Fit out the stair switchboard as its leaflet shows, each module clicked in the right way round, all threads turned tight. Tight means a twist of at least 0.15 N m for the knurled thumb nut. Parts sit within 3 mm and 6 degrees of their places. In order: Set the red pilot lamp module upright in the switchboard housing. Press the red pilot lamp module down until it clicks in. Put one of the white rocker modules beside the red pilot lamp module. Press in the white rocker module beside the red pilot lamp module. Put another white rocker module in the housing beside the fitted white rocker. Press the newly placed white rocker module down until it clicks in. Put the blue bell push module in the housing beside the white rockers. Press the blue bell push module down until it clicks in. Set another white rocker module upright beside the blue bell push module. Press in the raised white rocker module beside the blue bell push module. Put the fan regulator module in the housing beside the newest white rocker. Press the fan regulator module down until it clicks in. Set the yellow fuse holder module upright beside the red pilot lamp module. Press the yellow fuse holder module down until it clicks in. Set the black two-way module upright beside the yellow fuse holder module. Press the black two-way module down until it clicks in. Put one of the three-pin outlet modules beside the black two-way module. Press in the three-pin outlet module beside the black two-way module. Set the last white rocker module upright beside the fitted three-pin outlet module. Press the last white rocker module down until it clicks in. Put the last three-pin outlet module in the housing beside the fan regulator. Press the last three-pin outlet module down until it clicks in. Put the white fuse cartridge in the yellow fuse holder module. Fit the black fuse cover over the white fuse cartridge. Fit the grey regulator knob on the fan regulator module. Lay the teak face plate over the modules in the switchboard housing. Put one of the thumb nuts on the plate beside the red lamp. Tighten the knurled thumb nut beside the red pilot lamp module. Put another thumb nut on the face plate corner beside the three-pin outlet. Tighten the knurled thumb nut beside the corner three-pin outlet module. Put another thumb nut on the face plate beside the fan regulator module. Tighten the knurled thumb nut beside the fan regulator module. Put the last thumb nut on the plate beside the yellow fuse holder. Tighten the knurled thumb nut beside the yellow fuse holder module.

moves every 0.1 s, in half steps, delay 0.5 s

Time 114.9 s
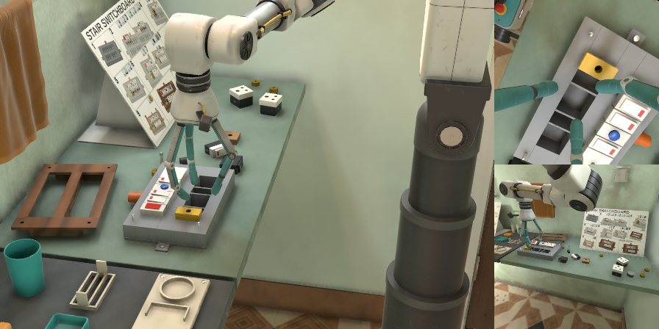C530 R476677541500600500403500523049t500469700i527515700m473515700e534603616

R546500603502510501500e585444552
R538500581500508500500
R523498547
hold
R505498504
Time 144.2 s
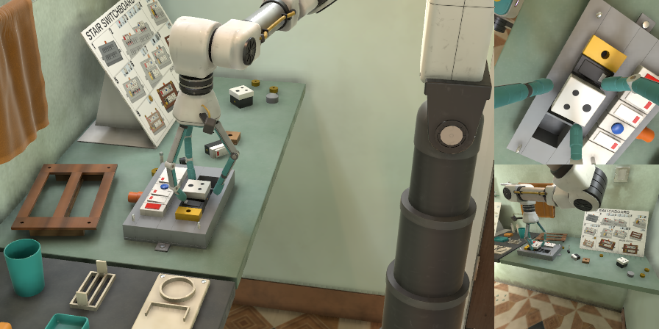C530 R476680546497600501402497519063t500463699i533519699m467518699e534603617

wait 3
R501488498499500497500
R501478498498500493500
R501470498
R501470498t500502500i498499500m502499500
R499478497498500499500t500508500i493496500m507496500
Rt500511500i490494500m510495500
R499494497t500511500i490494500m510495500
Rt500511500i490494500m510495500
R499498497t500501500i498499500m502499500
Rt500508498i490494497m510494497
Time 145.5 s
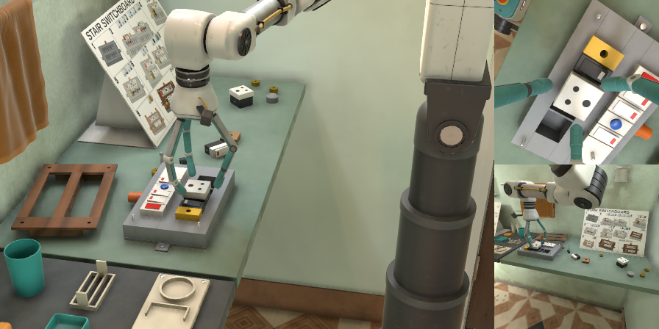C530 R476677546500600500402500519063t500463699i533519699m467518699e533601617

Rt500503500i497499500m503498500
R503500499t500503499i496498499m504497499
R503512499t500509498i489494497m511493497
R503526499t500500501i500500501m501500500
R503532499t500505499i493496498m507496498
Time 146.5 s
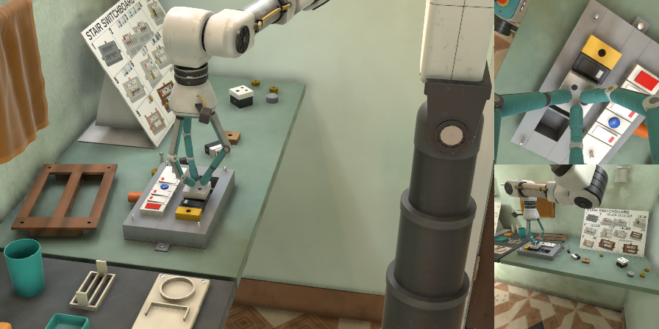C530 R475677546500600500402500519009t500487697i509505697m492504696e533602617

Rt500492503i509506503m491505503
Rt500491503i510506503m491506503
Ri510506503m490506503
Rt500490504i510506504m490506504
R505506498t500489504m490506504
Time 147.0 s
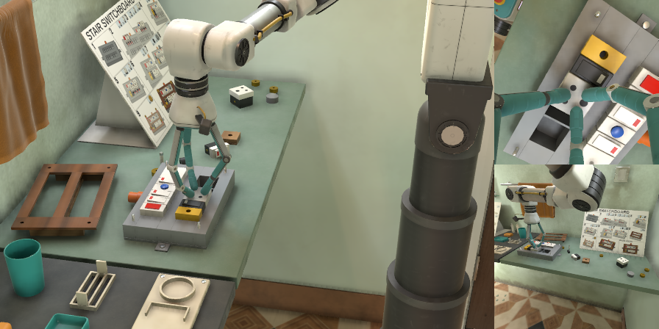C530 R475681546500600499402500519014t500486698i512507698m489506697e534604616

R507488498m490506504
R509476516501506498500t500484502i513508502m486509502e507484522
R513470545501518498500t500481500i516509500m483510500e524476539
R517472584500532500500t500489498i512507498m489507498e550470560
R525486619500546500500t500494498i506503498m494503498e577468574
R531496643500556500500i501500499m500500499e593462581
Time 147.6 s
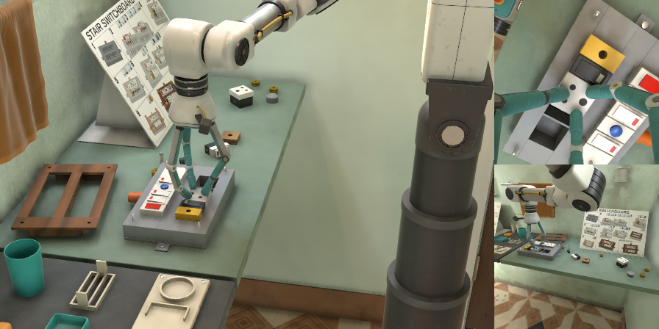C530 R475681546500600499402500519025t500482700i517510700m483509700e534603616

R531500653500560500500i499499499
R532500656502562501500
R531500655503560499500
R529500642503556499500
R525500619500546500500
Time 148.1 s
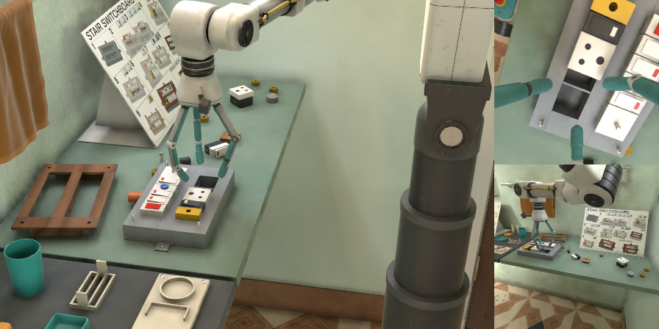C530 R478677561501600499408501538066t500462700i535520700m466520700e541599624

R517500584500534500500
R511498545
hold
hold
hold
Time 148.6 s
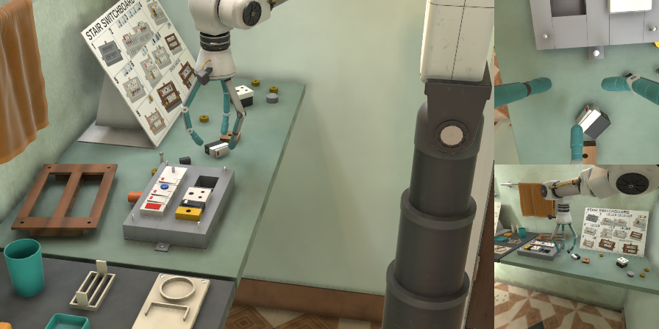C530 R485678594501600500433501574065t500461700i533519699m467520700e561590639

R501512496502500501500
R501526496
R501536496
R501538498e498510495
R501538498e498510495
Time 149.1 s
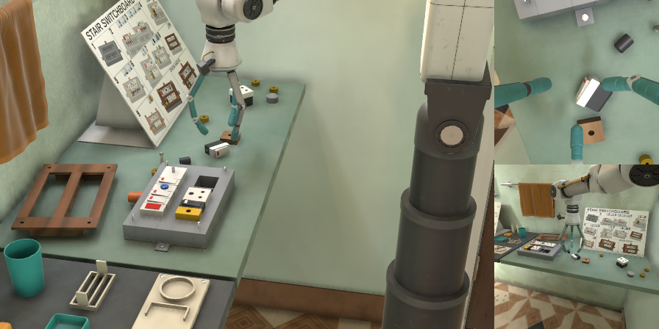C530 R486678603501600499442501581065t500461700i533519699m467520700e567586642

R501538498502500501500e498510495
R501538496
R501536496
R501524496
hold
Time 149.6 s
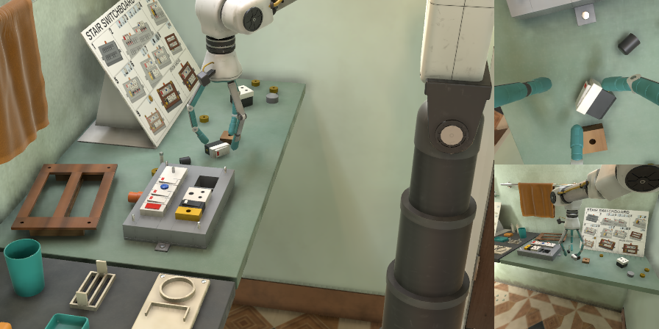C530 R486683603501600500442501581065t500461700i533519699m467520700e566588641

hold
Rt500503500i498499501m503498500
Rt500505500i496498501m505497500
Rt500505500i496498500
Rt500505500i495497500m505497500
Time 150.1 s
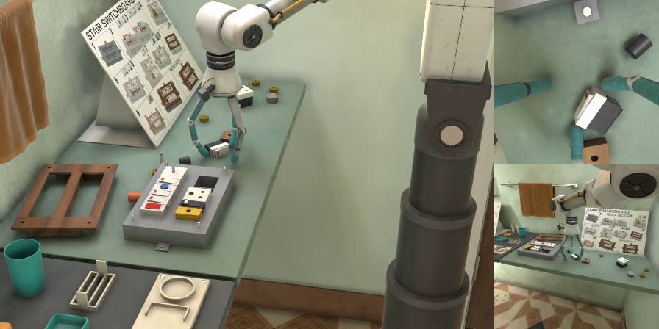C530 R486692603501600500442500581065t500461700i533519699m467520700e565591639

Rt500504499i495497499m505497499
Rt500510498i487493497m512493497
Rt500515496i480489494m520489494
Rt500498501i499501500m501501500
hold
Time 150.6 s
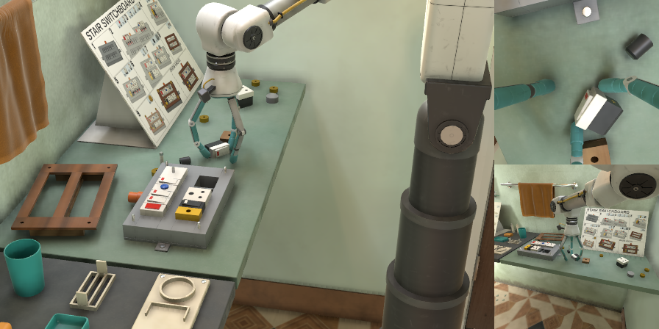C530 R486692603501600500442500581055t500466700i530517700m471517700e565592639

Ri499506501m500506501
Rm501503500
Rm502502500
Ri497500500
Rm503500500
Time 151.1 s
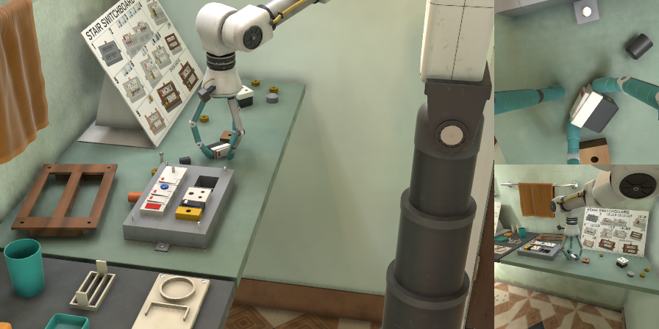C530 R486692603500600500442500581044t500475698i528513699m473512699e565592639

hold
R501482498i497499499
R501452498i496499499m504499499
R501418498i496498499m504498499
R503396497500502500500
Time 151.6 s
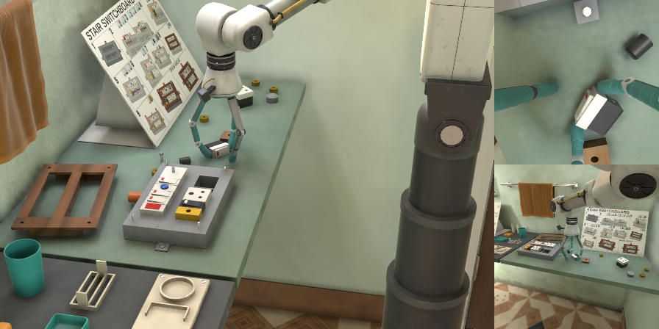C530 R486692603500600500442500581051t500470700i528517700m472517700e565592639

R498394493489506500500m504498499
R492410482468516500500m505498499
R484438475448524497500i495499499
R481468467431530495500
R478490464424534492500m505499499
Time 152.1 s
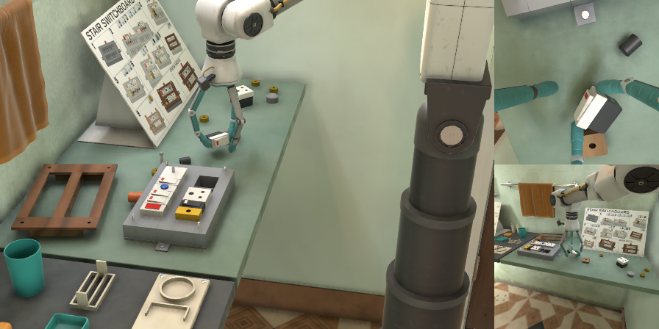C530 R486686603500600500442500581050t500470700i527516700m472517700e566589640

R476502463421534489500i495498499
R474504462420534484500
R475506458420530480500
R474508456419528477500i494499499m506499499
R475510454418524475500
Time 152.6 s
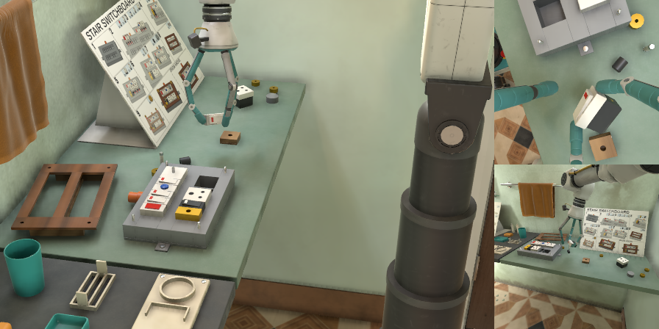C530 R484669597500597475452522585049t500469700i527516700m473515700e570581644

R475512452419520471500
R476516450420516469500
R480522458433512474500i493499499
R490534470457506484500
R498538484m507499499
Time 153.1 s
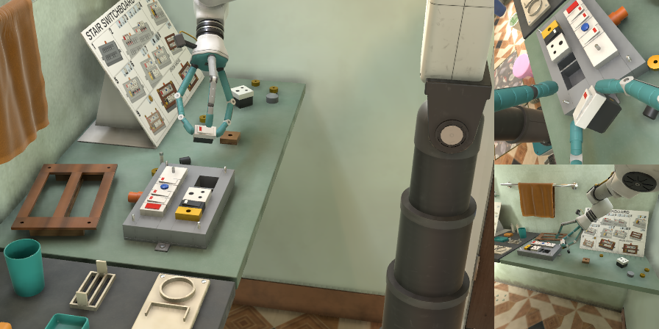C530 R477668585497562422480577561049t500469700i527515700m473515700e567588641

R503534493
R503524497
hold
Ri493500499
hold
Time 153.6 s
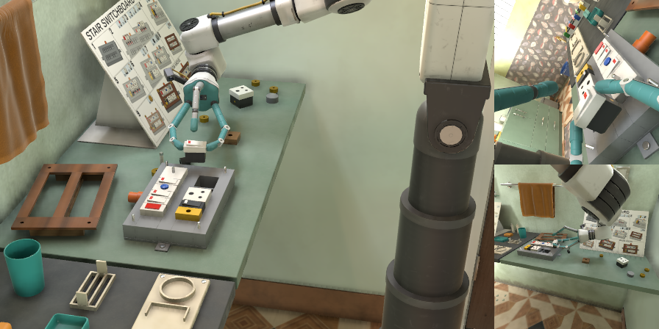C530 R473671576496519402500598519049t500469700i527515700m473515700e551606625

hold
Rt500495500i498504499m503503499
Rt500493500i500505499m500505499
Ri501506499m499505499
Ri501504499m499504499
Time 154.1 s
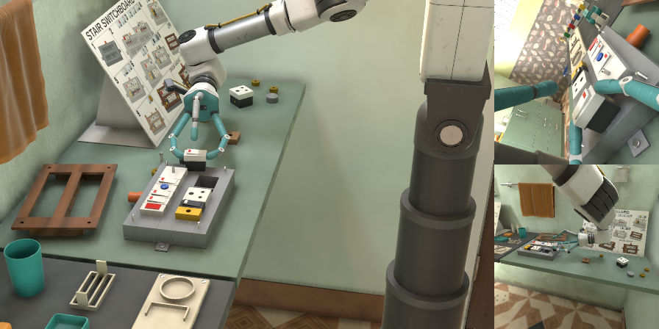C530 R473675576496518402500598518048t500469700i527514700m473514700e547609620

Ri502503500m498502500
Ri503500501m497501501
Ri503498501m497499501
hold
Rm499499500
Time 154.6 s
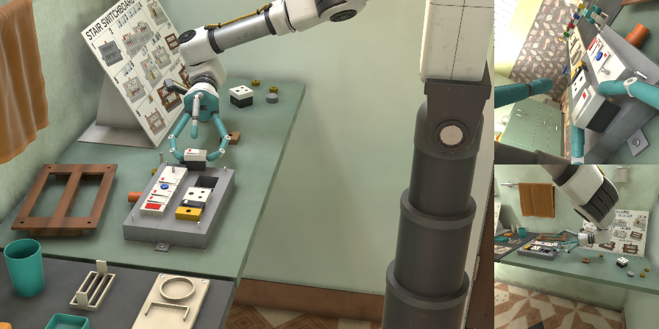C530 R473675576496518402501598518057t500463700i528519699m472519699e547609620

hold
R503490508
R503476525
R504456536e502474522
R504432529503500503500e524464543
R503428514514498514500t500506500i495497500m505497500
R504440500529492530500t500511500i491494500m509494500
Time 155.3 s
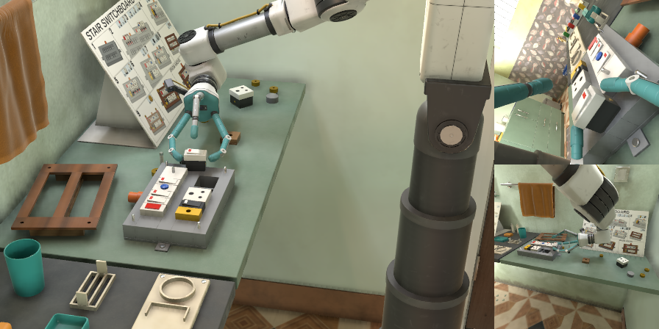C530 R473675576496518402501598518061t500463700i532519699m468519699e547609620

R506460490543486544500t500504499i496497499m505497499
R503476486550480549500t500510498i487493497m513492497
R504484484552476550500t500503500i497499500m503499500
R502488484552472548500t500504500i495497500m505497500
R503490482552468548500t500511498i488493497m512493497
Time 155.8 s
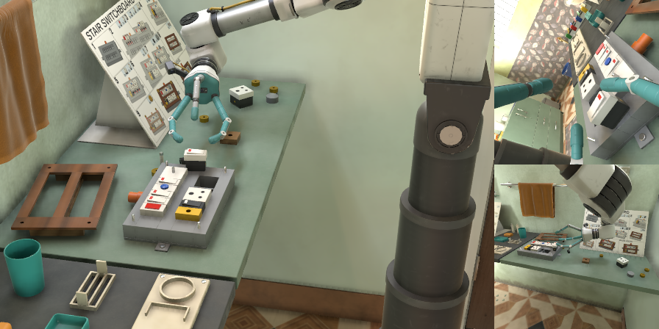C530 R473666582496521402498598521059t500464700i531518699m469518699e551603627

R503490482552466543500t500500501i502501501m498501501
R503490482553462542500
R503492482551460539500
R503492480551456535500t500498500
R503494480552454531500
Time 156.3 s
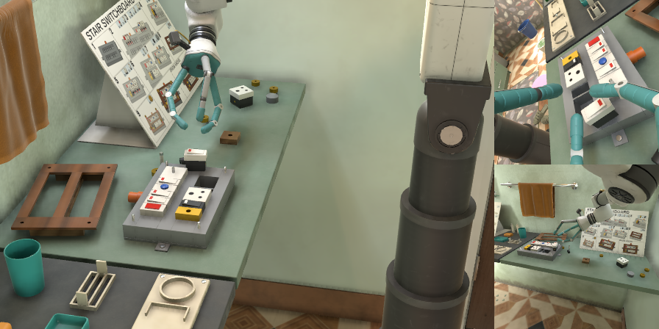C530 R474663580497552415462578549035t500475699i520512699m480512699e562593638

R502494479552450526500
R502494479551448524500
R502496479550446519500
R503496480552446516500e451504481
R504498478551446511500e443506476
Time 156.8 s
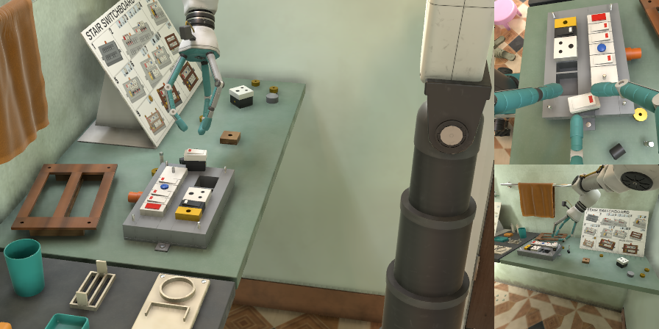C530 R474664579498580440428540556037t500475700i522513699m478513700e564588641

R502498477551444507500
R503498482542454503500
R502496488527472502500
hold
hold
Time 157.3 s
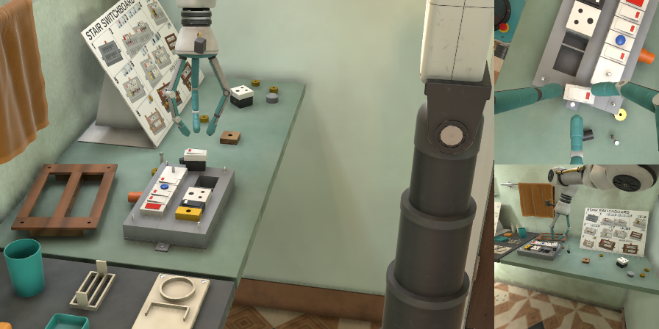C530 R475665577500597474406508532038t500475700i522513699m478513700e556588638

hold
hold
hold
hold
hold
